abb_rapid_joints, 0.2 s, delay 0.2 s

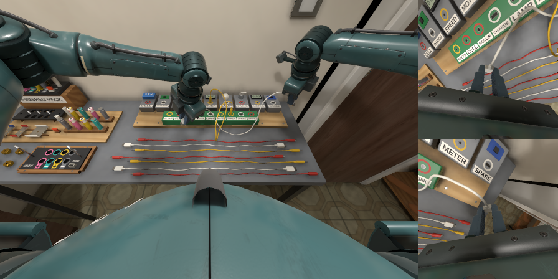R joints 103 45 -109 89 79 -81 -1, 560 -307 126, 23 -25 -94, 67 -66 34, 16. L joints 101 19 -108 97 83 -86 30, 487 89 97, 22 25 -94, -70 -63 -33, 16. Torso joints 363. Base. Head 0 52. Camera 104 0 464, 62 0 -79, 0 -100 0
T_ROB_R: MoveAbsJ [103.2,45.2,-108.7,88.9,79.2,-81.4,-0.9], vmax, fine, tool0;
T_ROB_R: g_MoveTo 15.7;
T_ROB_L: MoveAbsJ [101.1,18.9,-108.2,96.6,82.7,-85.7,30.0], vmax, fine, tool0;
T_ROB_L: g_MoveTo 15.7;
Set_torso [363.4];
Set_base [0.0,0.0,0.0];
Set_head [0.1,51.9];

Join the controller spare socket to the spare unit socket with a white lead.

T_ROB_R: MoveAbsJ [101.3,51.3,-103.2,92.0,74.8,-69.4,18.3], vmax, fine, tool0;
T_ROB_R: g_MoveTo 0.5;
T_ROB_L: MoveAbsJ [98.8,13.9,-104.6,103.9,69.8,-80.9,64.7], vmax, fine, tool0;
T_ROB_L: g_MoveTo 0.1;
Set_base [-0.1,0.0,0.0];
